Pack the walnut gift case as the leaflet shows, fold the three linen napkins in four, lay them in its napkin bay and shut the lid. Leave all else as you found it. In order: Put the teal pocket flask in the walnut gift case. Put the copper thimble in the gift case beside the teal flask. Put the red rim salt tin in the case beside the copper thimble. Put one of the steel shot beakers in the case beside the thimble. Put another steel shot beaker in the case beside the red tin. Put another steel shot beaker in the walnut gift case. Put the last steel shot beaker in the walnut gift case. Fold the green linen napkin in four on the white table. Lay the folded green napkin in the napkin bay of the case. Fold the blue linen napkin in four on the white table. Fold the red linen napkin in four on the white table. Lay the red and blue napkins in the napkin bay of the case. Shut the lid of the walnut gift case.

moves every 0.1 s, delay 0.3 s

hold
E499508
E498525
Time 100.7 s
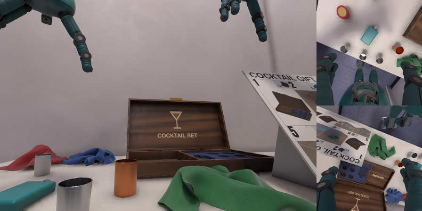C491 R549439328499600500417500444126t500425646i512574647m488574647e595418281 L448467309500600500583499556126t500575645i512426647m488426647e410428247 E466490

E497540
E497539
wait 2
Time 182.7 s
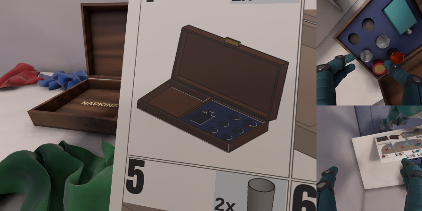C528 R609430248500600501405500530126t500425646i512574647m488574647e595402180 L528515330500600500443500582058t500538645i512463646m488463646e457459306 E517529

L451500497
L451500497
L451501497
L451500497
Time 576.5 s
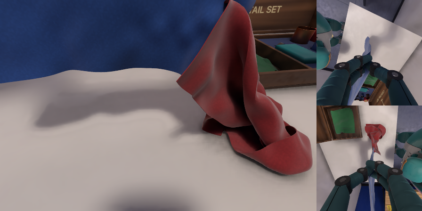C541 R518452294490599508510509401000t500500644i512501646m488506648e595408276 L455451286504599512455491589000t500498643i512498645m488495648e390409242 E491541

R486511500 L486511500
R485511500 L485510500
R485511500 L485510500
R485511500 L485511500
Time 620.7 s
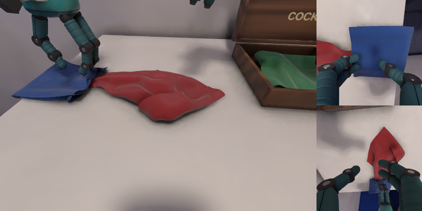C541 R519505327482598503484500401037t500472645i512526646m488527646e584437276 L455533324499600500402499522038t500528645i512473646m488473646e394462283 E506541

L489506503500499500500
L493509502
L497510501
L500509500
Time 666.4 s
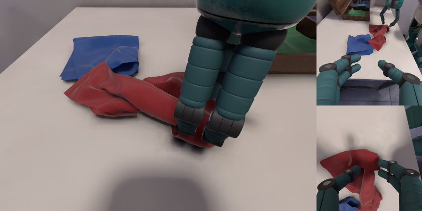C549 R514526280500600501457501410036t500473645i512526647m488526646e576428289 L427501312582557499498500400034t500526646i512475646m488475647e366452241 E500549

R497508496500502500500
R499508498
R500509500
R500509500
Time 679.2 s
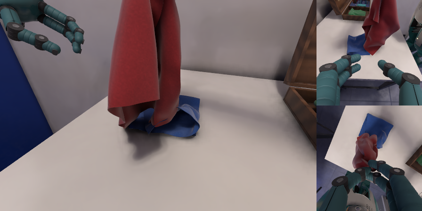C531 R499485302500600500598500519000t500496645i512506648m488495642e550407252 L454510330577557471464500407034t500526646i512475646m488475647e372460284 E520531

R500500500500501500500
hold
hold
hold
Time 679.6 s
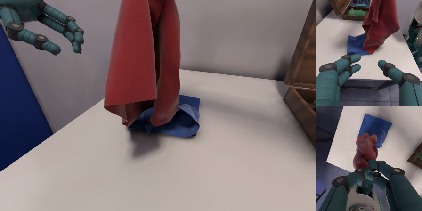C531 R499485302500600500599500515000t500496645i512506648m488495642e550407252 L454510330577557471464500407034t500526646i512475646m488475647e372460284 E520531

hold
hold
hold
hold
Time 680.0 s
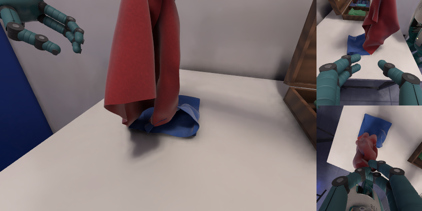C531 R499485302500600500599500515000t500496645i512506648m488495642e550407252 L454510330577557471464500407034t500526646i512475646m488475647e372460284 E520531

L501499499500500499500
L502498498499500497500
L504496497498500495500
L506495496497500492500
L508494495496500490500
L508493494496500490500
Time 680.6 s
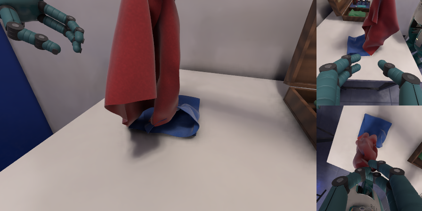C531 R499485302500600500599500515000t500496645i512506648m488495642e550407252 L455509329578555470464500407034t500526646i512475646m488475647e372461284 E520531

L508493494496500490500e498512498
L509493494496500490500e497518497
L508494494496500490500e498523498
L508493494496500489500e498526496
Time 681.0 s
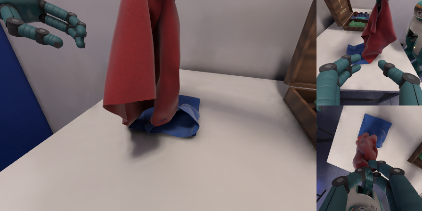C531 R499485302500600500599500515000t500496645i512506648m488495642e550407252 L458506327585542468464500407034t500526646i512475646m488475647e371464283 E520532

L508492494496500489500e498527495
L508493493496500490500e499528495
L508495494496500490500e501527496
L508493495497500491500e502523496
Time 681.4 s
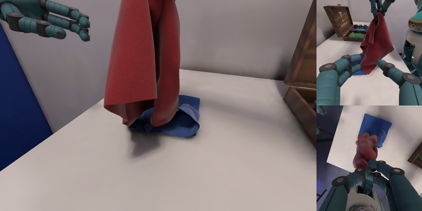C531 R499484302500600500599500515000t500496645i512506648m488495642e550406251 L462502324590526466464500407034t500526646i512475646m488475647e370474282 E520531

L506495496497500493500e502518497
L503498497498500496500e501513497
hold
L501499500500500499500
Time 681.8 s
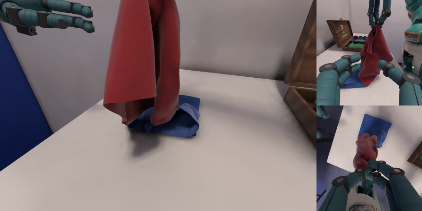C531 R499484302500600500599500515000t500496645i512506648m488495642e550406252 L465499322593512464464500407034t500526646i512475646m488475647e370484280 E520531

hold
L500501500
hold
hold
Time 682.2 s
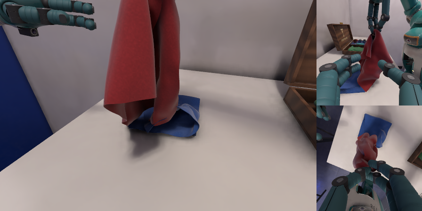C531 R499485302500600500599500515000t500496645i512506648m488495642e550407252 L465499321593509464464500407034t500526646i512475646m488475647e371486279 E520531

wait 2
L502500499500499500500t500499500m500501500
L504501497500497500500t500494498i500504499m500505498e498504495
L507503495500495500500t500497500i500503500m500503500e496507491
L510504493500494500500t500494498i500505499m500505499e494508489
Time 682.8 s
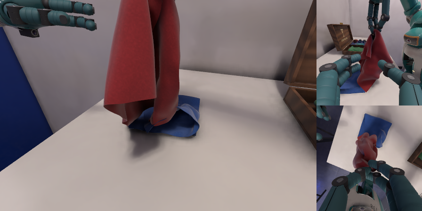C531 R499485302500600500599500515000t500496645i512506648m488495642e550407252 L465499321593509464464500407034t500526646i512475646m488475647e371486279 E520531

L511505491500493500500t500500501i500501501m500500501e494510487
L512505491500492500500e494513485
L512503491500491500500t500502501e495514484
L512506491500491500500e496516485
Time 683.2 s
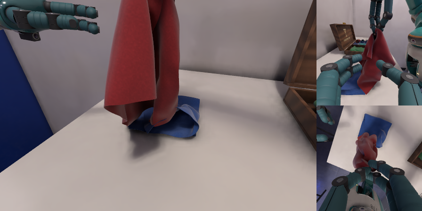C531 R499485302500600500599500515000t500496645i512506648m488495642e550407252 L469501319595509472471500404025t500521644i512479646m488479646e368490275 E520531

L512504491500492499500e497515486
L513505491500492499500e499515487
L512504492500492500500e499512487
L511504492500493500500e499510489
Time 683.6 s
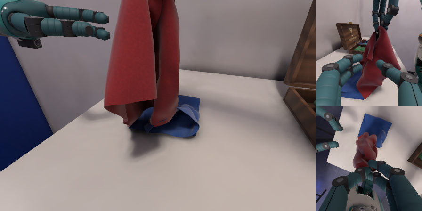C531 R499485302500600500599500515000t500496645i512506648m488495642e550407252 L474503315598509484484500401028t500523646i512478647m488478647e367496268 E520531

L508503494500495500500e500509492
L505502496500496500500e500507494
hold
L501501499
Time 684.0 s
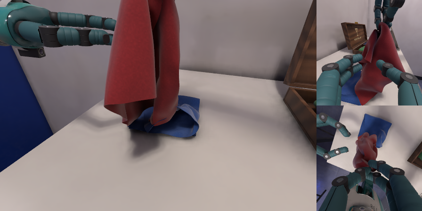C531 R499485302500600500599500515000t500496645i512506648m488495642e550407252 L479505312600508495495500400028t500523646i512478647m488478647e366501264 E520531

hold
hold
hold
hold
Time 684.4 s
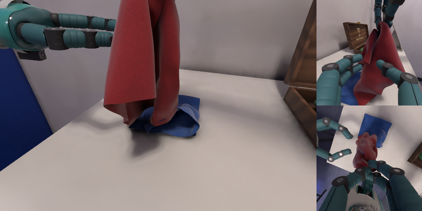C531 R499484302500600500599500515000t500496645i512506648m488495642e550406252 L480504311600508497497500400028t500523646i512478647m488478647e366502263 E520531

hold
L503500500
L505500500
L508500500
L509500501
L509500501
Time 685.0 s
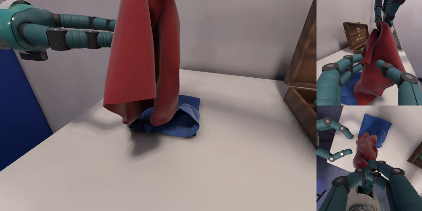C531 R499485302500600500599500515000t500496645i512506648m488495642e550406252 L481505312600508497497500400028t500523646i512478647m488478647e367502264 E520531

L509501501
L509501500
L509501500
L508500501
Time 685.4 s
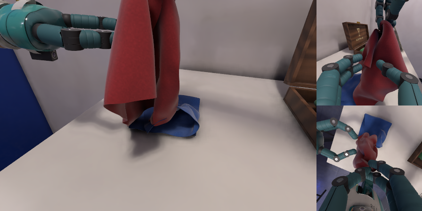C531 R499485302500600500599500515000t500496645i512506648m488495642e550406252 L485505312600508497497500400028t500523646i512478647m488478647e369503266 E520531

L507500500
L504500500
hold
hold
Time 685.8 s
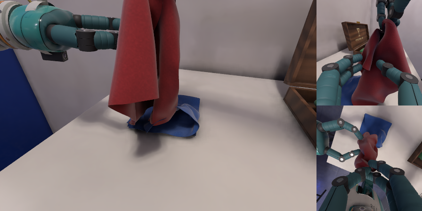C531 R499485302500600500599500515000t500496645i512506648m488495642e550406252 L489505312600508497497500400028t500523646i512478647m488478647e371503269 E520531

hold
hold
hold
hold
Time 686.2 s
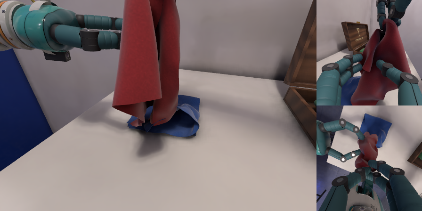C531 R499485302500600500599500515000t500496645i512506648m488495642e550406252 L489505312600508497497500400028t500523646i512478647m488478647e371503269 E520531

hold
Lt500495500i500506500m500506500
hold
Lt500495500i500506500m500506500
Lt500495500i500506500m500506500
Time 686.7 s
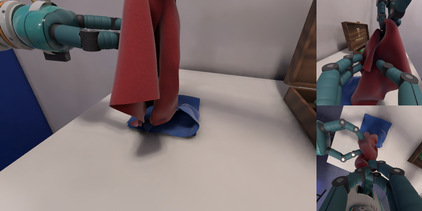C531 R499485302500600500599500515000t500496645i512506648m488495642e550406252 L489505312600508497497500400027t500523646i512478647m488478647e371503269 E520531

Lt500495500i500506500m500506500
Lt500495500i500506500m500506500
Lt500495500i500506500m500506500
Lt500495500i500506500m500506500
